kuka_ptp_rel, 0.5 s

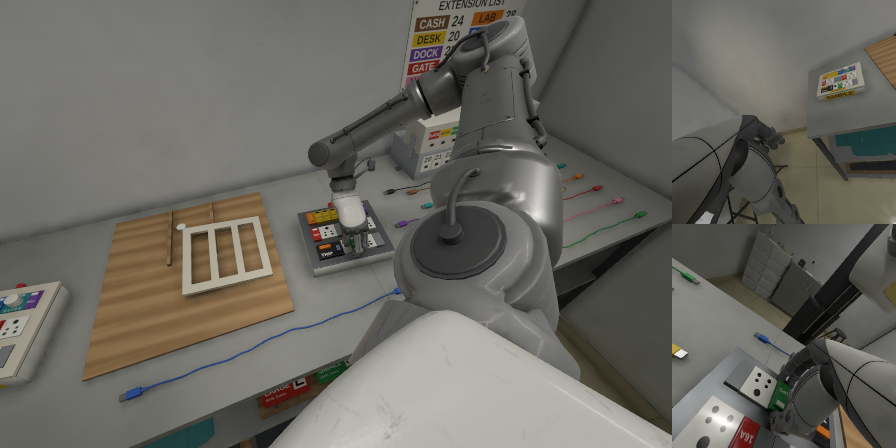R joints 63 92 -94 111 123 -73 -127, 363 -485 62, 1 0 -100, -80 60 0, 40, tips 14 22 134, 26 77 135, 7 78 135, -11 46 60. L joints 35 138 -59 133 103 -19 18, 405 562 310, 0 0 -100, -100 0 0, 104, tips 9 10 133, 25 -112 135, 6 -113 135, -11 -113 131. Torso joints 782. Base. Head -52 46. Camera 101 -63 642, 42 -55 -72, -79 -61 0

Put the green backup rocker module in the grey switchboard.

R: PTP_REL {A1 0.43, A2 0.49, A3 0.36, A4 0.00, A5 0.35, A6 -0.84, A7 -0.03}
R: GRIP(41.7)
R: SET_thumb({thumb_x -1.0, thumb_y -22.2, thumb_z 4.4})
R: SET_index({index_x 1.6, index_y 12.9, index_z 2.5})
R: SET_middle({middle_x 1.0, middle_y 9.6, middle_z 2.5})
L: PTP_REL {A1 0.05, A2 0.02, A3 -0.07, A4 0.00, A5 0.07, A6 0.02, A7 -0.10}
